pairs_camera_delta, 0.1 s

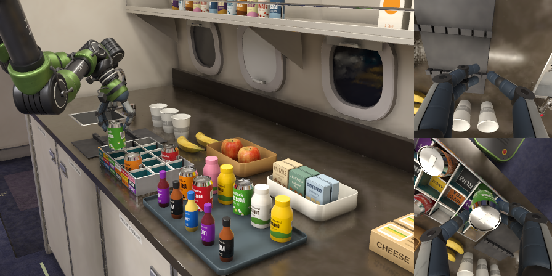R -291 -37 1448, 0 94 33, -97 -8 21, 45, tips 0 -30 144, 12 32 146, -12 32 146. L -383 -123 1768, 1 95 32, -52 -27 81, 12, tips 0 15 145, 12 -14 147, -12 -14 146. Base. Camera 579, -1 -95 -32

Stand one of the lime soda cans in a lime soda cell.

R: position x=+1 y=+44 z=+16 rotation rx=+0.1 ry=+0.0 rz=+0.0 grip=-15 thumb thumb_x=+0 thumb_y=+24 thumb_z=-8 index index_x=+0 index_y=-22 index_z=-6 middle middle_x=+0 middle_y=-21 middle_z=-6 | L: position x=+0 y=+0 z=+0 rotation rx=+0.1 ry=+0.0 rz=+0.1 grip=+1 thumb thumb_x=+0 thumb_y=+0 thumb_z=+0 index index_x=+0 index_y=+0 index_z=+0 middle middle_x=+0 middle_y=+0 middle_z=+0 | base forward=+0 left=+0 turn_left=+0.0
